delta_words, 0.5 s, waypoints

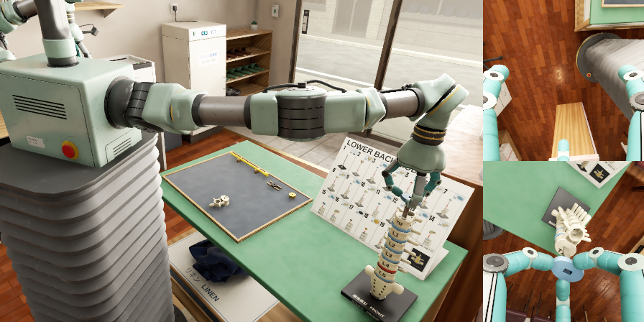R 392 444 626, 0 100 -3, 69 -2 -72, 27, tips 0 -22 132, 19 10 133, -19 10 133. L -578 324 1207, 0 100 0, 94 0 -34, 142, tips 0 82 147, 71 -41 147, -71 -41 147. Base. Camera 778, 2 49 87, 100 -3 0

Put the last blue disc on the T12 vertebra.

R down 12 tipaway 0 close 16t500503499i488498494m514497492 L right 0 tipaway 0 B500500500
